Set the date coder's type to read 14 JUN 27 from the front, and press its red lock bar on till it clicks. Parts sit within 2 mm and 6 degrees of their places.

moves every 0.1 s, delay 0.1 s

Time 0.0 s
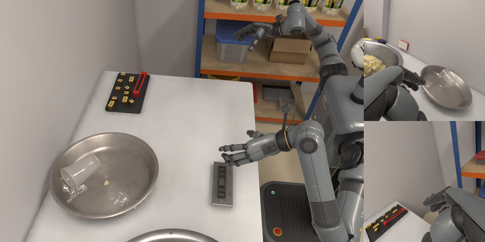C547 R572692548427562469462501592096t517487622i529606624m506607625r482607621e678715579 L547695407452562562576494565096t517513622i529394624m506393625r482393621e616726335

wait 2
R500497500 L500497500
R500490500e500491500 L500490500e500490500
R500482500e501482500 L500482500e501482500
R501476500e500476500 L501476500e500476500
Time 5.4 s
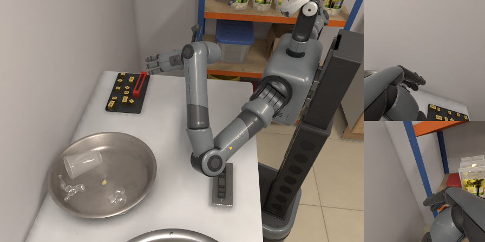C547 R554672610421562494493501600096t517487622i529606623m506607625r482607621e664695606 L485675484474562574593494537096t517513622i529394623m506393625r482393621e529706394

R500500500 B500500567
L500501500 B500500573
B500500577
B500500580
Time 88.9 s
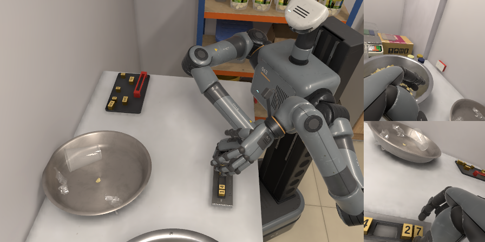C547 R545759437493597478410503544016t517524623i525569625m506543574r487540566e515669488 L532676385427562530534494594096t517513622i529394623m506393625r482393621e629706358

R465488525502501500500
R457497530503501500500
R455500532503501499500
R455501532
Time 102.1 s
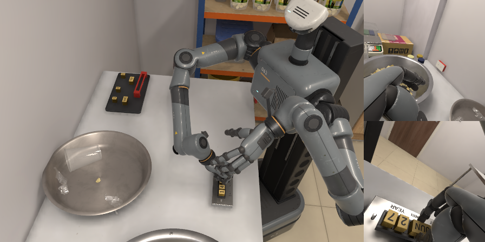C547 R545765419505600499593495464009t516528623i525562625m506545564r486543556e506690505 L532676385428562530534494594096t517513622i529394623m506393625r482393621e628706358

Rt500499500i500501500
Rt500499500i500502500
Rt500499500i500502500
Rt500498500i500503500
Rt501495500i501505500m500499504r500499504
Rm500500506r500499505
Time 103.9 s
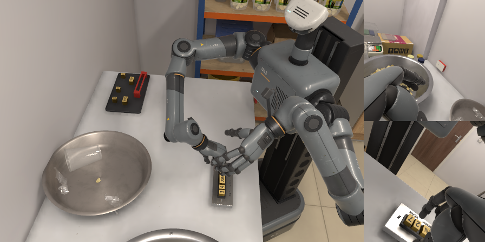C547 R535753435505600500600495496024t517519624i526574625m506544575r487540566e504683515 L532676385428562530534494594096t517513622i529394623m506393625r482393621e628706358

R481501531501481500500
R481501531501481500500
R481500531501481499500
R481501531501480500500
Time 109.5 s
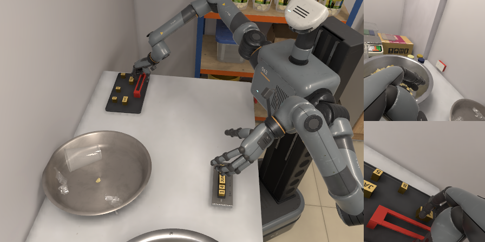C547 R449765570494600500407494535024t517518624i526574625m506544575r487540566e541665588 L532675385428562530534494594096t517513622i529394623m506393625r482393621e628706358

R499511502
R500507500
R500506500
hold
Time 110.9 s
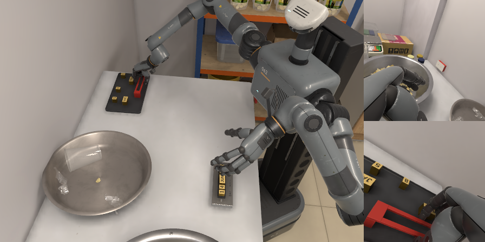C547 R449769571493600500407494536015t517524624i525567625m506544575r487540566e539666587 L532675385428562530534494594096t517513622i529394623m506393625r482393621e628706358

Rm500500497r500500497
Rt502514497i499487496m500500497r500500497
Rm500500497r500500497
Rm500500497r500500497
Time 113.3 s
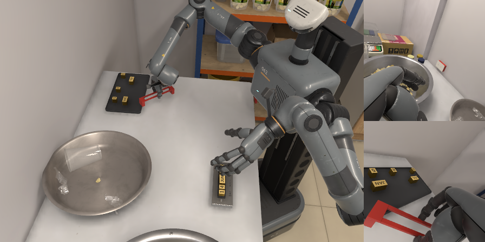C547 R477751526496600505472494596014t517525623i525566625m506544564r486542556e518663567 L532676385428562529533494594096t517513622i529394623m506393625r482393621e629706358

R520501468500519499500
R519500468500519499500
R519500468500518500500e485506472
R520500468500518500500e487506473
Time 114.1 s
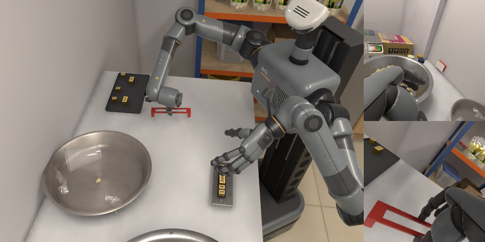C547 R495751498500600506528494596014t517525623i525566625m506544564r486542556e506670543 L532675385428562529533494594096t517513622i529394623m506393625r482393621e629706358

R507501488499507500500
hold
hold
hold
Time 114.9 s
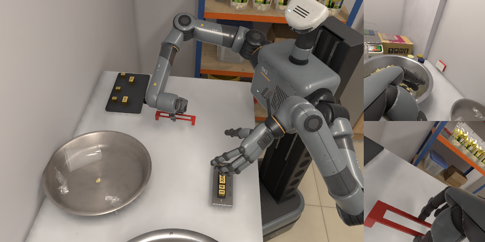C547 R500751489501600506544494590014t517525623i525566625m506544564r486542556e504673538 L532675386428562530534494594096t517513622i529394623m506393625r482393621e629706358

R520501468500519500500
R520500468500519500500
R519500468500519500500
R520500468499519500500
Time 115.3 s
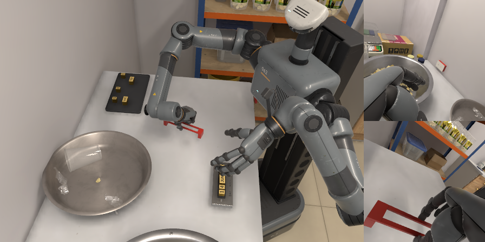C547 R509751475502600506568494574014t517525623i525566625m506544564r486542556e503677529 L532676385428562530533494594096t517513622i529394623m506393625r482393621e629706358

R520500468499519500500e499506485
R520500468499519500500e500505485 Le500501500
R520500468499519500500
R519500468500519500500
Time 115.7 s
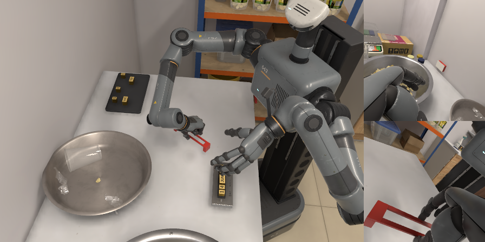C547 R518752461504600505586494552014t517525623i525566625m506544564r486542556e503681523 L532676386428562530534494594096t517513622i529394623m506393625r482393621e629706358

R519498468499519500500
R520500469499519500500
R520500468499519500500
R520500468499519500500
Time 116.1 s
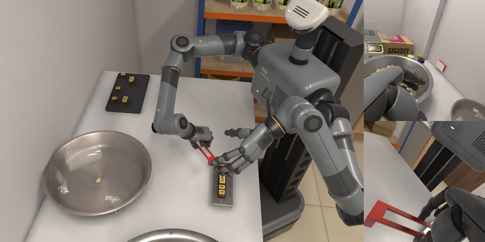C547 R525751449505600504596494529014t517525623i525566625m506544564r486542556e503683519 L532676385428562530533494594096t517513622i529394623m506393625r482393621e628706358

R520500468499519500500
R519500468499519500500
R519500468499519500500
R519500469499518500500
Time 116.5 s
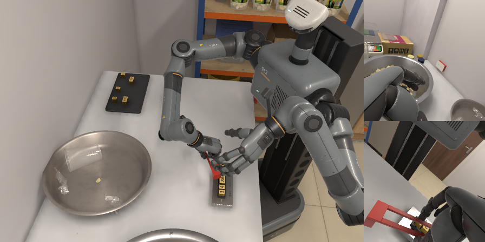C547 R535751433506600502600494497014t517525623i525566625m506544564r486542556e504686512 L532676385428562530534494594096t517513622i529394623m506393625r482393621e628706358

R519500470499518500500t502514497i499488497m500501500r500501500
R517503474499516500500
R514507479499513500500
R508512487499508501500
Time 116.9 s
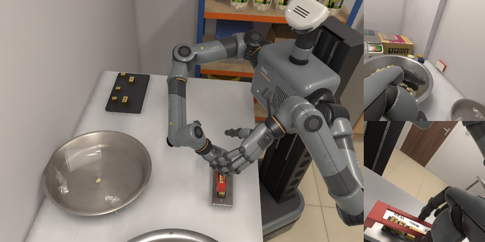C547 R543752421507600501596494472014t516525623i525567625m506545564r486543556e506687507 L532676385428562530534494594096t517513622i529394623m506393625r482393621e628706358

R503514495
R500510500
R499504501499500500500
hold
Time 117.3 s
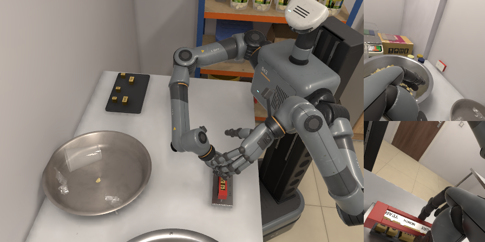C547 R544757419506600500595494468014t516526623i525567625m506545564r486543556e506689506 L532676385428562530534494594096t517513622i529394623m506393625r482393621e628706358

hold
R502503501498502500500
R503506502498503500500
R502506502499502500500
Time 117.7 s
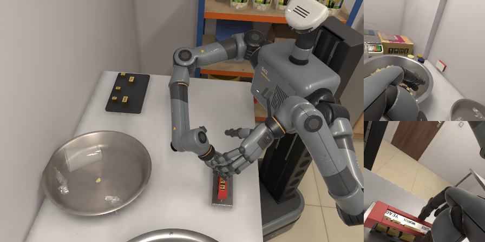C547 R544758419506600498594494466014t516526623i525567625m506545564r486543556e506690508 L532676385428562530534494594096t517513622i529394623m506393625r482393621e628706358

R501504501
hold
R500501500
hold
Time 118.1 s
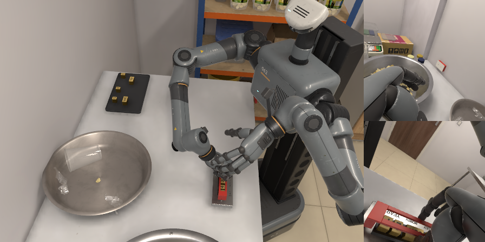C547 R545759419506600497594494465014t516526623i525567625m506545564r486543556e506691508 L532676385428562530534494594096t517513622i529394623m506393625r482393621e628706358

hold
R500501500499501501500
R500503500
R500504501
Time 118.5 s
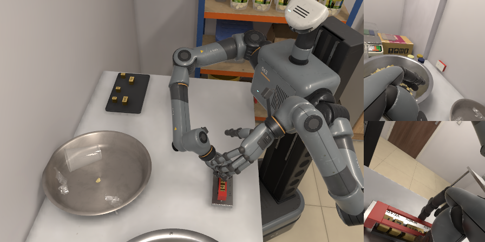C547 R545760419505600496593494465014t516526623i525567625m506545564r486543556e506691508 L532676385428562530534494594096t517513622i529394623m506393625r482393621e628706358

R501503501
R501503500
R500502500
R500501500
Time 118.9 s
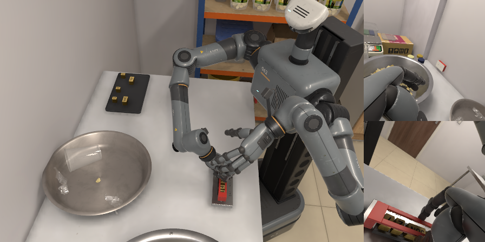C547 R545761419505600496593494465014t516526623i525567625m506545564r486543556e506691508 L532676385428562530534494594096t517513622i529394623m506393625r482393621e628706358

hold
R500500500
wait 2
R500502500501500500500
R499504500502500500500
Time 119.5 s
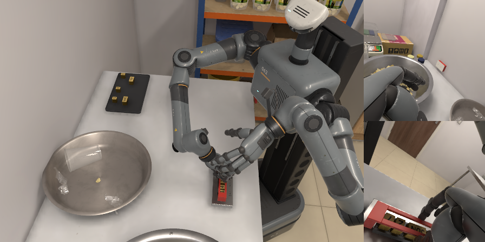C547 R545762419505600497593494465014t516526623i525567625m506545564r486543556e506692508 L532676385428562530534494594096t517513622i529394623m506393625r482393621e628706358

R499504500
R500504500t503510498i499490497
Rt501503499i500496499
Rt500499500i500501500
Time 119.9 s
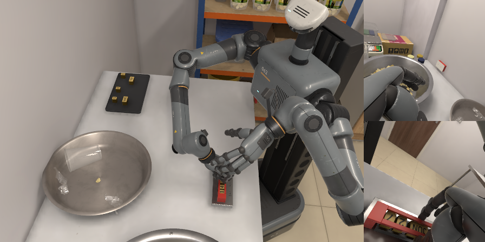C547 R544763419505600498593495464014t516525623i525567625m506545564r486543556e506692507 L532676385428562530534494594096t517513622i529394623m506393625r482393621e628706358

Rt500499500i500501500
Rt500498500i500502500
Rt500498500i500502500
Rt500495500i500506500m500500502r500499502
Rt501496500i501504500m500499505r500499505
Rt501498500m500498507r500499505
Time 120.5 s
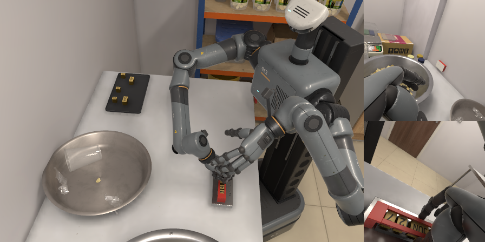C547 R544764419505600498593495465021t516521623i526572625m506545565r486543557e506692507 L532676385428562530534494594096t517513622i529394623m506393625r482393621e628706358

Rm500499507r500499505
R500499500m500500506r500499505
R500495500500498500500r500499504
R501490499501497500500r500499503
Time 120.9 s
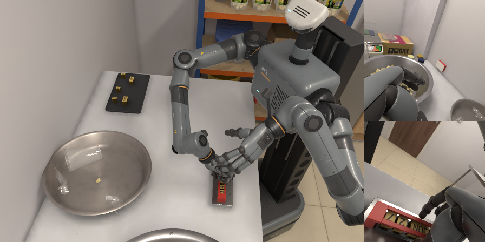C547 R544763419505600498593495465023t517520623i526573625m506544573r487541564e506692507 L532676385428562530534494594096t517513622i529394623m506393625r482393621e628706358

R503489499501497500500m500500501
R506492499501498500500m500500501
R508496498r500500501
R509500498
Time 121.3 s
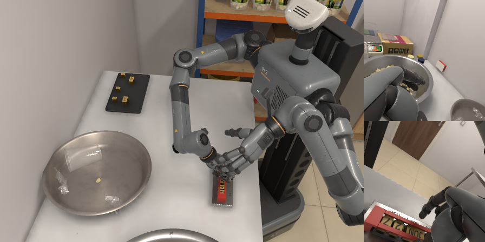C547 R546759419505600500595495468023t517520623i526573625m506544575r487540566e507690505 L532676385428562530534494594096t517513622i529394623m506393625r482393621e628706358

R506505499
R502508500
R500511500
R500515501
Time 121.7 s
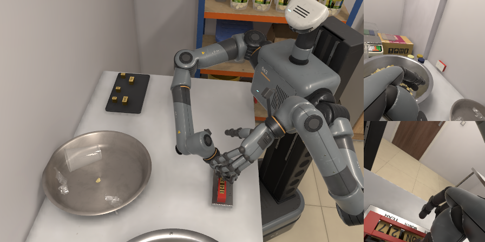C547 R548760418505600500595495468023t517519623i526573625m506544575r487540567e507690504 L532675386427562530534494594096t517513622i529394623m506393625r482393621e628706358

R500517501
R500518501
Rt500501501
R499517502
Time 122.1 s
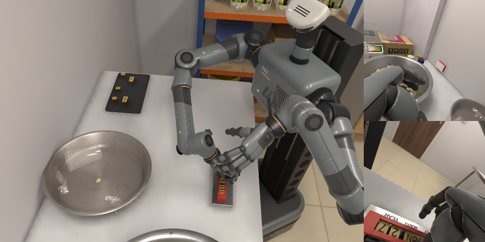C547 R548761418503600500595497468023t517519623i526573625m506544575r487540567e507690503 L532675386427562529534495594096t517513622i529394623m506393625r482393621e629706358

R499511502t500501502
R499505502
R498500501
R496497501e499499503
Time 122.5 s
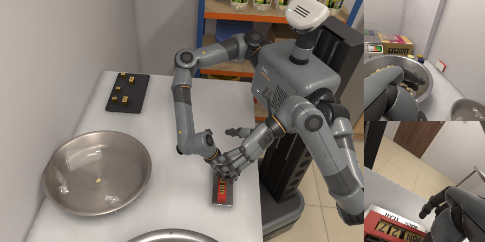C547 R548760418503600501595497468022t517521624i526573625m506544575r487540567e507690504 L532676385427562530534494594096t517513622i529394623m506393625r482393621e628706358

R492497502
R490499503t500499500
R493504503t500500499
R497508501
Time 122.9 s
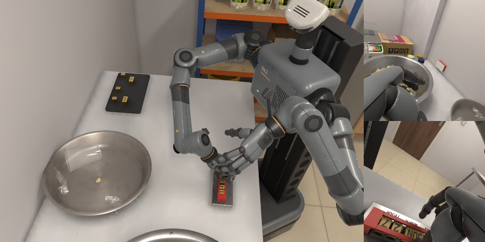C547 R545760419505600500595495468022t517520625i526573625m506544575r487540567e506690505 L532675385427562530534494594096t517513622i529394623m506393625r482393621e629706358

R499511500t500500499
R500510500
R500506500
hold
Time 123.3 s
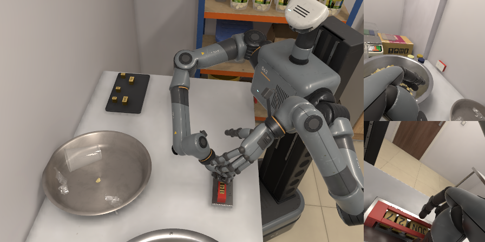C547 R545764419505600500595495468022t517520623i526573625m506544575r487540567e507692505 L532675385428562530534494594096t517513622i529394623m506393625r482393621e629706358

hold
Rt500502500i500496500
Rt500504500i500494500
Rt500504500i500494500
Rt500504500i500494500
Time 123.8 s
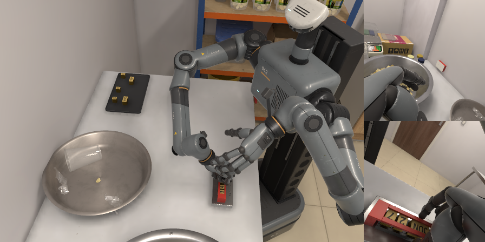C547 R544764419505600500595495468018t517522623i526569625m506544575r487540567e507692505 L532675385428562530534494594096t517513622i529394623m506393625r482393621e629706358

Rt500504500i500498499
Rt500499500i500497499
Rt500504499i499493498m500500499r500500499
Rt501509498i499488497m500500497r500500497
Rt501513497i499485496
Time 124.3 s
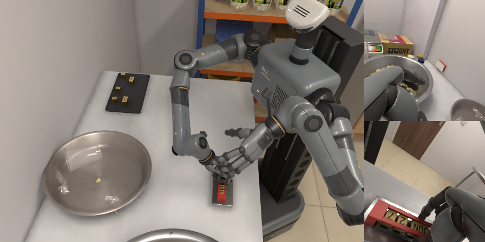C547 R545764419505600500595495468015t517524623i525567625m506544574r487540566e507692505 L532675385428562530534494594096t517513622i529394623m506393625r482393621e629706358

R500498500m500500497r500500497
R500497500m500500497r500500497
Rm500500497r500500497
Rm500500497r500500497
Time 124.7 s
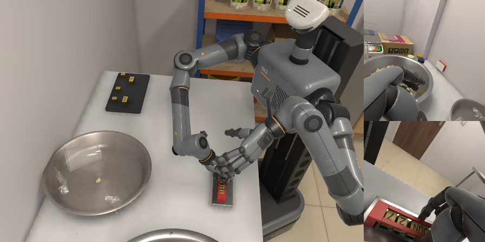C547 R545764419505600500595495468014t516525623i525566625m506544570r487541562e507692505 L532676385428562530534494594096t517513622i529394623m506393625r482393621e629706358

Rm500500497r500500497
hold
Rt501509498i499490497m500500498
Rt501503499i500496499m500500501r500500501
Rt500499500i500501500
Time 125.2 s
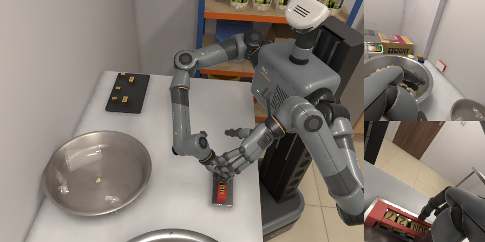C547 R545764419505600500595495468015t516524623i525566625m506544567r487541559e507692505 L532675385428562530534494594096t517513622i529394623m506393625r482393621e629706358

Rt500499500i500501500
Rt500498500i500502500
Rt500498500i500502500
Rt500496500i500505500m500500501r500500501
Rt500497500m500500504r500500504
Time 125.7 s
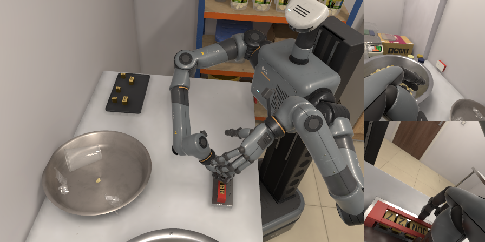C547 R545763419505600500595495468019t516522623i526569625m506544568r487541560e507691505 L532675385428562530534494594096t517513622i529394623m506393625r482393621e629706358

Rm500500505r500500505
Rm500500505
R500498500r500500503
R500490500
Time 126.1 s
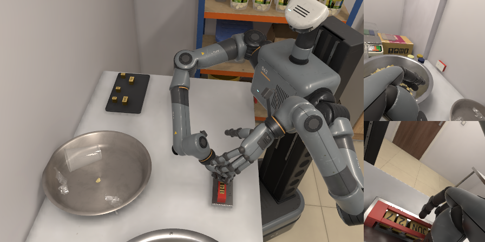C547 R545763419505600500595495468023t516519623i526573625m506544574r487540565e507691505 L532676385428562530534494594096t517513622i529394623m506393625r482393621e629706358

R500481500m500500501
R503471501502500500500
R507464503504500499500t500498501i500502500
R515461505509499498500t501492501i501508500
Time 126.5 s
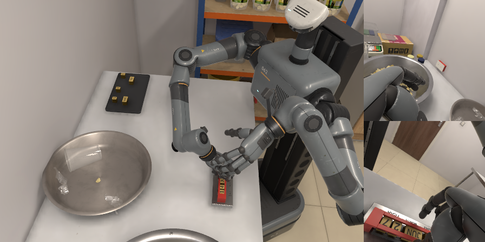C547 R545753419505600502595496468023t516519623i526573625m506544575r487540566e506685506 L532676385428562530534494594096t517513622i529394623m506393625r482393621e629706358

R521463507513499498500t500487500i501513500
R523468508514499498500t500487500i501513500
R521476507512500498500
R516483506510500498500
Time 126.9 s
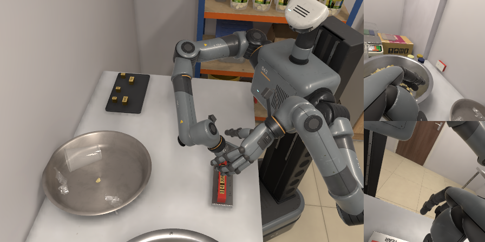C547 R554739423508598519595499469042t516506624i527587625m506544575r487540566e508676501 L532676385427562530534494594096t517513622i529394623m506393625r482393621e629706358

R510488504507500499500
R505494502
R502498501501500499500
hold
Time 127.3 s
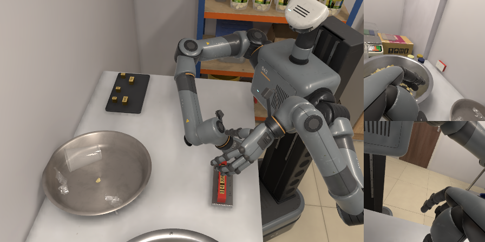C547 R558734425509596527595500469046t516504624i527589625m506544575r487540566e509674499 L532676385428562530534494594096t517513622i529394623m506393625r482393621e629706358

hold
hold
hold
hold
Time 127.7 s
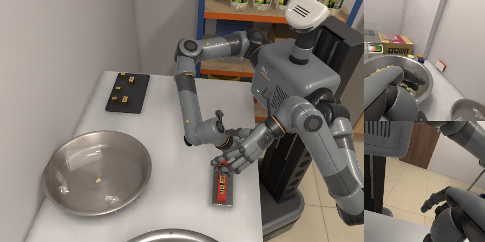C547 R558734425509596527595500469046t516504624i527589625m506544575r487540566e509674499 L532676385428562530534494594096t517513622i529394623m506393625r482393621e629706358

hold
hold
hold
hold
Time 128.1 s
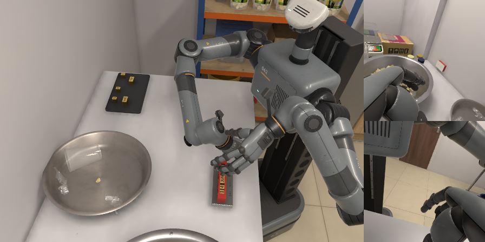C547 R558734425509596527595500469046t516504624i527589625m506544575r487540566e509674499 L532676385428562530534494594096t517513622i529394623m506393625r482393621e629706358

hold
hold
hold
hold
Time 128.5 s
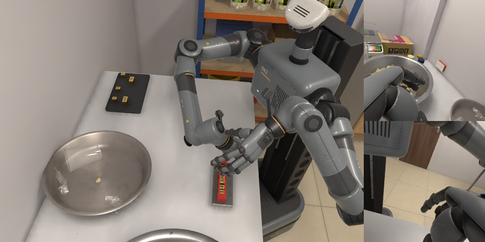C547 R558734425509596527595500469046t516504624i527589625m506544575r487540566e509674499 L532676385428562530534494594096t517513622i529394623m506393625r482393621e629706358

done
